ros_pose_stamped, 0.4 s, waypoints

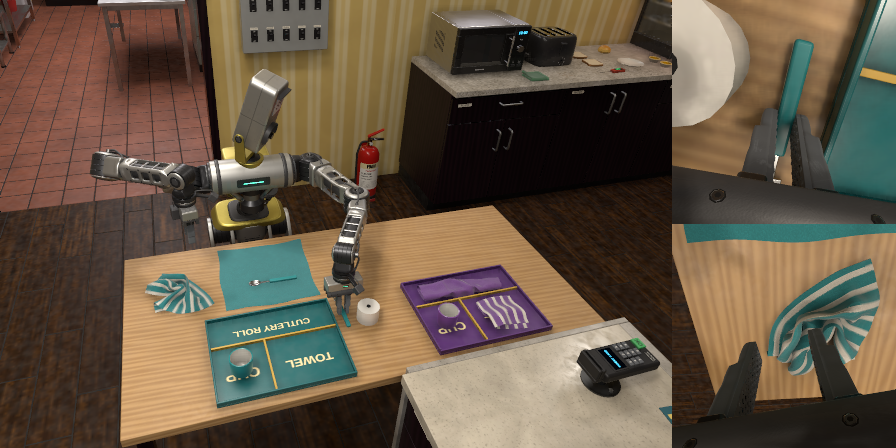R 345 -240 182, 0 -1 -100, 99 16 0, 40. L 616 180 16, 10 0 -99, 0 -100 0, 13. Base. Camera 1707 -229 1178, -77 26 -58, 29 95 4
right_pose: {position: {x: 0.3450, y: -0.2404, z: 0.1823}, orientation: {x: 0.648, y: 0.761, z: -0.002, w: 0.003}}
right_gripper: {position: 0.0399}
left_pose: {position: {x: 0.6159, y: 0.1799, z: 0.0157}, orientation: {x: -0.999, y: -0.001, z: -0.052, w: 0.001}}
left_gripper: {position: 0.0129}
base: {forward: 0.0000, left: 0.0000, turn_left: 0.000}

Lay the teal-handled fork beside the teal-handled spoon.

right_pose: {position: {x: 0.3449, y: -0.2405, z: 0.1824}, orientation: {x: 0.648, y: 0.761, z: -0.002, w: 0.003}}
left_pose: {position: {x: 0.6107, y: 0.1769, z: 0.0525}, orientation: {x: -0.999, y: -0.009, z: -0.052, w: 0.001}}
left_gripper: {position: 0.0086}
